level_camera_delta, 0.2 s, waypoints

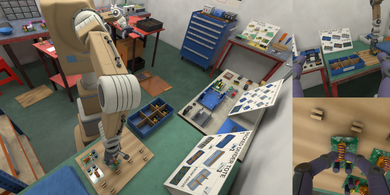R -77 754 289, 1 100 2, -50 3 -86, 10, tips 0 -14 145, 0 13 146. L -41 426 1012, 43 7 -90, -90 1 -43, 126, tips 0 75 146, 0 -74 147. Base. Camera 812, 8 71 70, 99 -12 0

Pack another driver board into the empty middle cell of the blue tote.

R499469500500500500490t500514494i500479490 L500500500500500500500 B500500500
